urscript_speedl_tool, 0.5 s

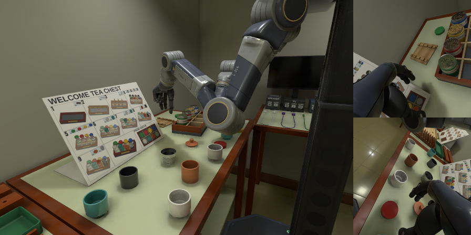R 174 254 761, 0 100 1, -63 0 -77, 67, tips 15 6 124, 24 88 125, 6 88 125, -10 40 66, -21 39 59. L -49 214 818, 0 100 0, 43 0 -90, 67, tips 15 -6 125, 24 -87 125, 6 -88 126, -10 -41 66, -21 -39 59. Base. Camera 368, -1 30 95, 100 3 0

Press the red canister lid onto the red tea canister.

speedl(in_tool([0.033, 0.038, 0.122, 0.00, 0.01, -0.06]), a=5) # right
rq_move(76) # right
set_thumb([0.000, 0.000, 0.000]) # right
set_index([0.000, 0.000, 0.000]) # right
set_middle([0.000, 0.000, 0.000]) # right
set_ring([0.000, 0.000, 0.000]) # right
set_little([0.000, 0.000, 0.000]) # right
speedl(in_tool([-0.001, 0.000, 0.001, 0.00, 0.00, 0.00]), a=5) # left
rq_move(77) # left
set_thumb([0.000, 0.000, 0.000]) # left
set_index([0.000, 0.000, 0.000]) # left
set_middle([0.000, 0.000, 0.000]) # left
set_ring([0.000, 0.000, 0.000]) # left
set_little([0.000, 0.000, 0.000]) # left
set_base([0.000, 0.000, 0.000])
